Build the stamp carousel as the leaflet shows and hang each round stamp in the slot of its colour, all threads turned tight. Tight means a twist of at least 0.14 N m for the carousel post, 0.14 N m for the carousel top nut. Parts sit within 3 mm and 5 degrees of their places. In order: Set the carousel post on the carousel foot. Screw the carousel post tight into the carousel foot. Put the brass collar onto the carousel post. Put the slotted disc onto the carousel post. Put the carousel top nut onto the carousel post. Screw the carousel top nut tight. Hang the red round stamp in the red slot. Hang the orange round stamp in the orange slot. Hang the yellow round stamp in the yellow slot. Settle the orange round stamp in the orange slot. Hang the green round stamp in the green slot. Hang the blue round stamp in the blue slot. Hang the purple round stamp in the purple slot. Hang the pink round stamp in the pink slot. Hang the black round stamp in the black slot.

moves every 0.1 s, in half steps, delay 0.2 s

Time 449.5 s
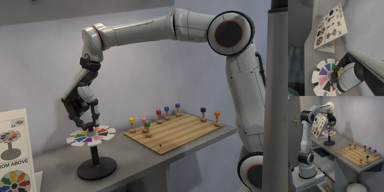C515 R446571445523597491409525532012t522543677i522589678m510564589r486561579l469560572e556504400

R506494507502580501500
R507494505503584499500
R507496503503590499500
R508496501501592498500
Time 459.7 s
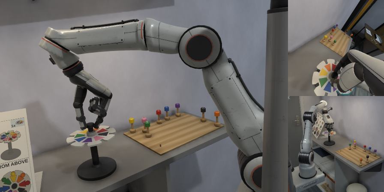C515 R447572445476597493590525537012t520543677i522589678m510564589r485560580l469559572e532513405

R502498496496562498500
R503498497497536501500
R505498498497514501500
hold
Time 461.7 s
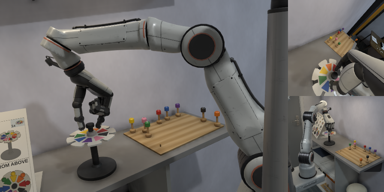C515 R447572445488597479551525582024t521535677i521598678m509562599r486558591l469556580e541509401

R497494503501402503500m500500503r500499502l500500503
R497496503500404504500m500500503
R497496503500406504500m500500503
R496496500500408504500m500501503l501499501
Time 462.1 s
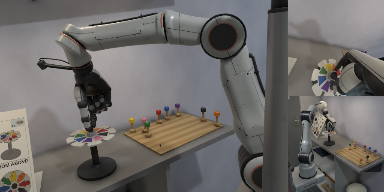C515 R447572446504597475489525596024t521535677i521599678m509561602r486557593l469556583e552505399

R496496498500414504500
R499498497500418504500
R500498496498420504500
R500498496499424502500
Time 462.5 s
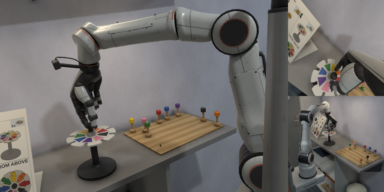C515 R446571446519597483430525567024t521535677i521598678m509562605r486557594l470555585e556504400

R500498496499426502500
R501498494497426503500
R502498495497424503500
R502500495497426501500
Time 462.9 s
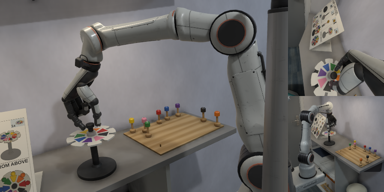C515 R446571445525597499403525509024t521535677i521598678m509562605r486557594l470555585e554505402

R505500493496424498500
R505500493496420498500
R505498493496420498500
R507498494496418498500
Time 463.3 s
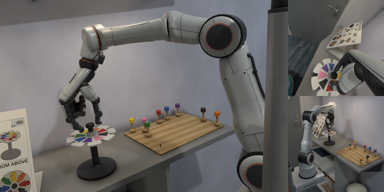C515 R446571444521597513416525452024t521535677i521598678m509562605r486557594l470555585e548507407

R507500494497416497500
R508500497497418497500
R508500497497422497500
R509500500497432497500
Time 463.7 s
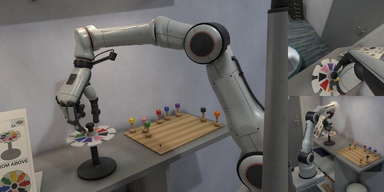C515 R446571444510597522455525414024t521535677i521598678m509562605r486557594l470555585e538511412

R507500499498444495500
R506500501500464496500
R503500499500486496500
hold
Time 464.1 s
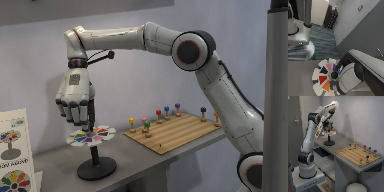C515 R447571444498597525503525403024t521535677i521598678m509562605r486557594l470555585e532515414

R503500499499500497500
hold
Rt500502500i500498500
Rt500506500i500494500
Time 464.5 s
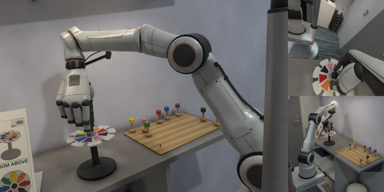C515 R447572444499597524505524403024t521535677i521598678m509562605r486557594l470555585e531516414

Ri500494500
Rt500506500i500494500
Rt500505500i500494500
Rt500505500i500493500
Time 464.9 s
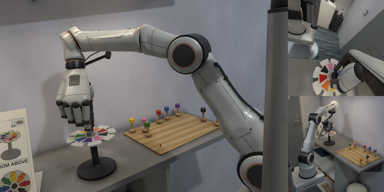C515 R447572444500597524504524403014t521542677i522592679m509562605r486557594l470555585e531516414

Rt500501499i500497499
Rt501504498i501495498m500500499r500500499l500500499
Rt501508497i502491497m500500495r500500496l500501497
Rt501511497i502489497l501501496
Rm500500495r500500496l501501496
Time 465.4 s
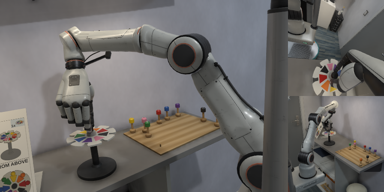C515 R447572444500597524504524403011t521543676i522590678m509562604r486557593l470556583e531516414

R503496499500514500500m500500496r500500496l501501496
R501494498500534500500m500500496r500500496
R498494499501554503500m500500496r500501496l500501497
R496494498501568503500t502509498m500500496r500501496l500501497
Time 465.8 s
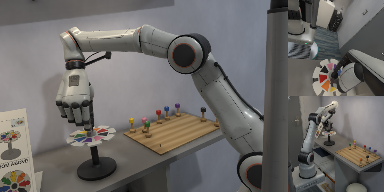C515 R447572444502597524496524403011t521544676i522589678m509563598r486557588l470557579e532515414

R496494498501576503500m500500496r500501496l500501497
R497494503500584504500m500500496r500501496l500501497
R498494504500586504500t501510498m500500496l500501497
R498494504502584505500m500501497r499502498l500501498
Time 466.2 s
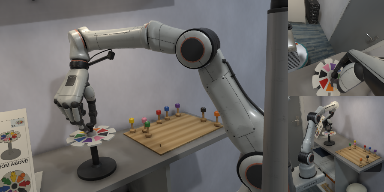C515 R446572444517597519441525423011t522543676i522589678m510563593r486558582l469558574e540511411

R500494504502580505500
R499494506502578505500
R501492507503576503500m499500499r500502499
R501492507505576504500
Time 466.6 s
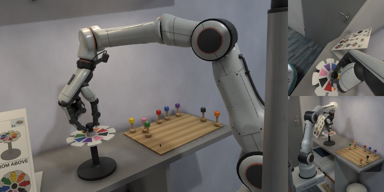C515 R446572445525597507409525466012t521544676i522589678m510564590r486559580l469559573e549507406

R501492507505576504500
R503492508503576503500
R503492508504576502500
R505492509504576502500
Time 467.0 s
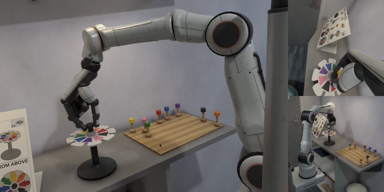C515 R446572445523597491408525530012t522543677i522589678m509564589r486561580l469559572e556505401

R506492507504578502500
R506492507503582499500
R507494505503584499500
R507494503503590499500
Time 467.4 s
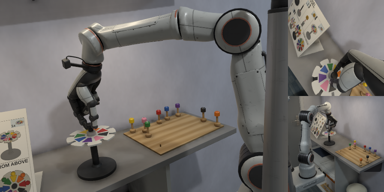C515 R447572445514597479442525577012t522543677i522588678m509564589r486561580l469559572e557504399

R508494501503596499500
R509494500502600496500
R510496498500600496500
R508496497499598497500
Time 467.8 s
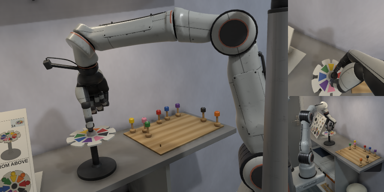C515 R447572445496597476508525597012t521543677i522588678m509564589r486561580l469559572e551505399

R507496494499598497500
R505496493499600497500
R505498493497600497500t503511497i501491497
R505498493496600498500
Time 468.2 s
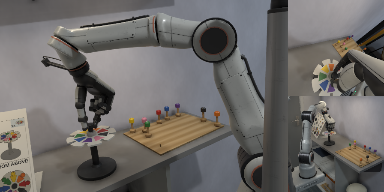C515 R447572445482597483566525571012t521543677i522589678m509564589r486561580l469559572e539510402

R503498493496598498500
R502498495496590498500
R503498497496568498500
R503498497497544501500
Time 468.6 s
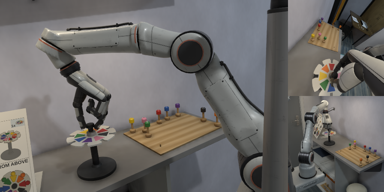C515 R447572445475597500597524506012t521544676i522590678m509564589r486561580l469559572e528516407

R503498499497520501500
hold
hold
R504496500t503508498i501492498
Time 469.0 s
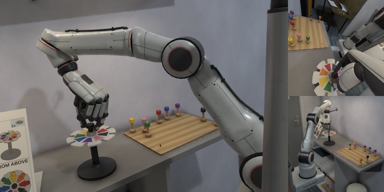C515 R447572445477597506595524479012t521544676i522590678m509564589r486561580l469559572e526517409

Rt501503499i500497499
R504496500500496500500t500499500i500501500
R504498500500492500500t500499500i500501500
R503498499497476501500t500499500i500502500
R502498501498456499500t500498500i500502500
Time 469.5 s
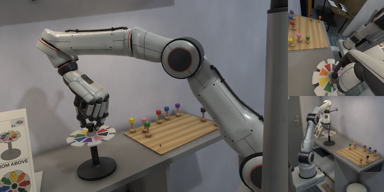C515 R448572445477597506595524481014t520542676i522591678m509564589r486561580l469559572e526517409

R504498502500432500500t500495500i500505500m500500502r500499501l500499501
R501498503500410500500t501493500i500505500m500499507r500499502l501498505
R500496504500402500500t501495500m500499506r500497509l500498504
R500496504500400500500t501498500m500499510r500497507l501498507
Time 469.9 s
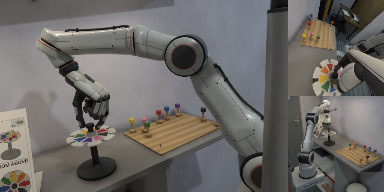C515 R447572445477597492592524530021t521537677i522596678m509563592r486560581l469558574e531514405

R500496504502402501500i499500500m500501506r500496506
R498496504502402501500m500501505r500498504l500500504
R497496503502402501500m500500503r500500503l500500502
R497496503501402503500m500500503r500500502l500500502
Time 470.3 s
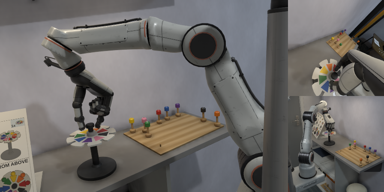C515 R447572445489597478546525585024t521535677i521598678m509563600r486556590l469556581e542508401

R497496503501402503500m500500503r500501502l501500502
R497496503501404503500m500500503r500501502l501500502
R497496501500404504500
R497496501500410504500r500501501l500499501
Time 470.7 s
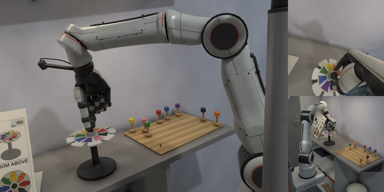C515 R447572446508597476474525593024t521535677i521598678m509562604r486557592l470556583e553505399

R498496499500414504500l500499501
R497498497498422504500
R500498496498422504500
R501500494499424502500
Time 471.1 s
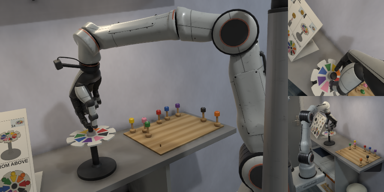C515 R446571446521597486422525558024t521535677i521598678m509562605r486557593l470555585e556504400

R501498494497426501500
R501500494497426501500
R502500495497424501500
R503500493497424501500
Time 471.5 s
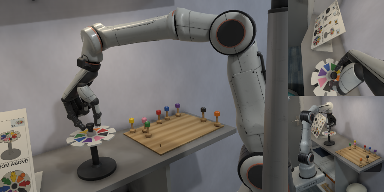C515 R446571445525597498404525512024t521535677i521598678m509562605r486557594l470555585e554505402

R505500493496422500500
R505498493496418498500
R506500496496418498500
R507500494496418498500
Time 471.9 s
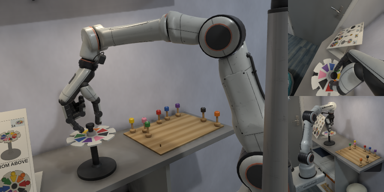C515 R446571444520597514418525448024t521535677i521598678m509562605r486557594l470555585e547507407

R507500494497416497500
R506500496497420497500
R508500497497422497500
R509500500498434495500
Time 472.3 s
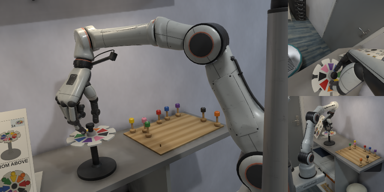C515 R446572444507597523465524409024t521535677i521598678m509562605r486557594l470555585e538512412

R509500500498448495500
R504500500500472496500
R503500499500492496500
hold
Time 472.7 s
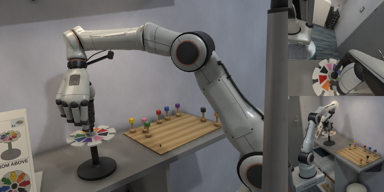C515 R447572444498597524503524403024t521535677i521598678m509562605r486557594l470555585e532515414

hold
Rt500502500i500497500
Rt500505500i500495500
Ri500495500
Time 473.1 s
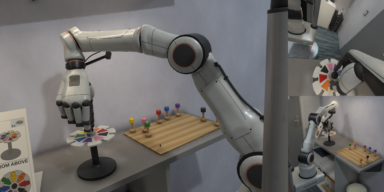C515 R447572444500597524504524403023t521535677i521597678m509562605r486557594l470555585e531516414

Rt500504500i500494500
Rt500504500i500494500
Ri500494500
Rt500504500i500499500
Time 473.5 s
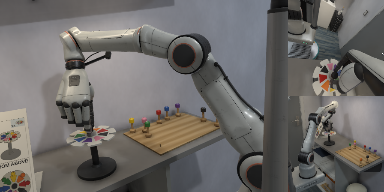C515 R447572444500597524504524403015t522540677i522592678m509562605r486557594l470555585e531516414

Rt500501500i501496499
Rt500504499i501492498m500500498r500500498l501500498
Rt500508498i501489497m500499495r500500496l501501496
R504498500499502502500t500509498i501488497r500500496
R502496501499516502500m500500495r500500496l501501496
R498496499500536500500t501509498m500500495r499500496l501501497
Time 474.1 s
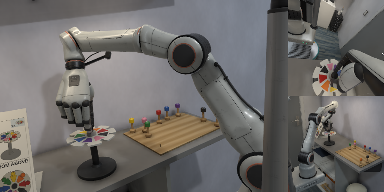C515 R447572444500597524503524403011t521543677i522589678m509562601r486557590l470556581e531516414

R498496499502556501500r499500496l501501497
R497496501501570503500m500500496r500501496l500501497
R497496503501578503500m500500496r500501496l500500497
R498494504501580503500i502490497m500500496r500501496l500501497
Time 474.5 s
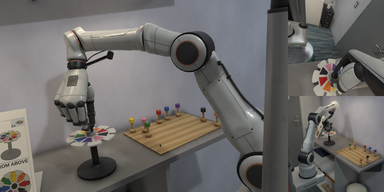C515 R446572444510597523465525409011t521543677i522588678m509562596r486557585l470557577e536513413

R500494504502582505500m500500496r500501496l500501497
R499494506502582505500
R499494506502582505500i501490497m500501497r499502498l500501498
R501494507502580505500
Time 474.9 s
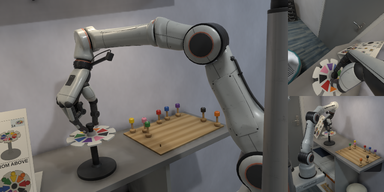C515 R446572444523597512419526447011t522543677i522589678m510562591r486559581l469559573e545508408

R501494507503578503500
R504494506503576503500
R504494506505574504500
R505494504505562502500
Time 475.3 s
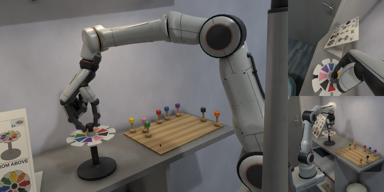C515 R446572445526597499403526496012t522543677i522589678m510563589r486560580l469559572e553505403

R505494504504546502500
R504494502502524501500
hold
hold
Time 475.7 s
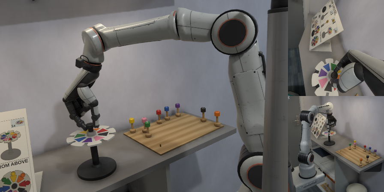C515 R446572445522597490410524536012t521543677i522589678m510563589r486560580l469559572e557504400

Rt503511497i502487497m500501500r500501500
Rt504519494i503479493m500501501l501499501
R504496500500506500500t504523492i503475491l501500500
R505496498500512500500t504525492i504474491
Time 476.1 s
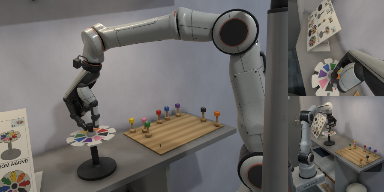C515 R446572445522597490411524538011t521544676i522588678m510564589r486560580l469559573e557504400

R504494500502516501500i504474491m500500499
R504494500502520501500
R504494500500522500500r500501499
R504494500500522500500
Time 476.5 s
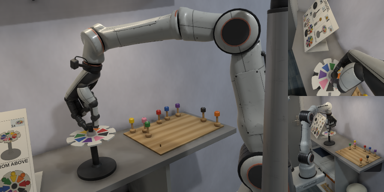C515 R447572445521597488416524548010t520545676i522588678m510564589r486561580l469559573e558504399

R504494502500522500500
R504494502500522500500
R505494502502522501500
R506494501502524501500
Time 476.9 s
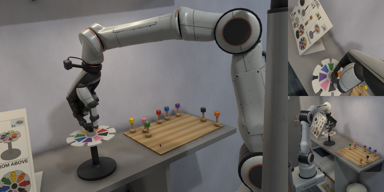C515 R446572445518597484426525562010t519545676i522588678m510564589r486561579l469559572e558504399

R504494500500522500500t508524493
R504494500500522500500
R504494500501524498500
R504494500501522498500
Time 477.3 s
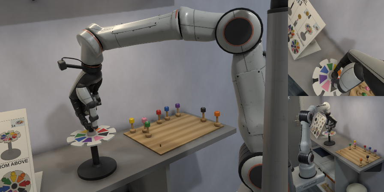C515 R447572445515597481436524573010t518545676i522588678m510564589r486561579l469559572e558504399

R504494500502522501500
R504494500502522501500t510524492
R504494500500518500500
R503494499500514500500
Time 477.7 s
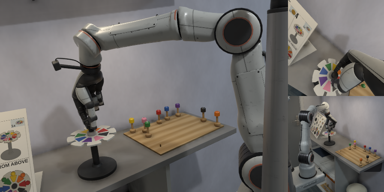C515 R447572445512597479449524582010t518545676i522589678m510564589r486561579l469559572e557504398

Rt512523493
hold
hold
R503496499
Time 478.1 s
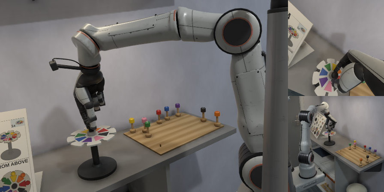C515 R447572445511597478453524585010t517545676i522588678m510564589r486561579l469559572e557504398

R503500499t514523493
R504500500501506498500
R504500500501510498500
R503498499502512501500
R503498499502514501500
R503498499500512500500
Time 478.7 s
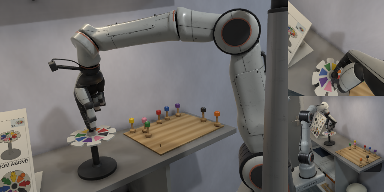C515 R447573445510597478457524587010t519545676i522588678m510564589r486561579l469559572e556504399

R501498498500510500500t513524493i503476492
hold
hold
R501496498502500501500t511518495i503482495
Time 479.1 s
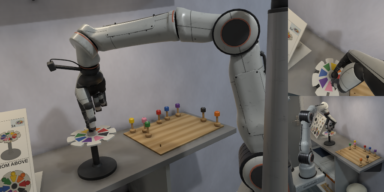C515 R447573445509597477463525589009t519545676i522588678m510564589r486561579l469559572e556504399

Rt504506499i501494499
R501498498502500501500t500499500i500500499
R501498498500498500500t500498500i500501499
R501498498500496500500t500498500
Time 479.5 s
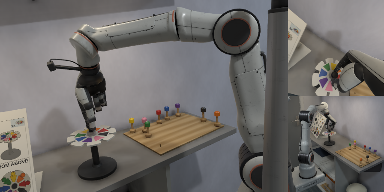C515 R447573445509597477462524589011t518544676i522589679m510564589r486561579l469559572e556504399

R502494501t500498500i499501500
R505482502502498501500t501495500i500505500m500499502r500499502l500499502
R511468509502496501500t502492500i500508500m500500503r500500505l500499504
R524468526504488500500t502494500i500507499m499498510r500498505l500499505
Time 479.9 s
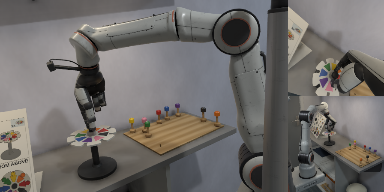C515 R447571445510597478460524588016t518541676i521593678m510564589r486561580l469559573e556504398

R535480546510480498500i500503500m499499508r500495506l502496505
R547496562513474499500t501500500m499500509r500496506l501497505
R555508574515468500500i500498500m500502505r500498505l500499503
R561514579516466498500m500500503r500500503l500500502
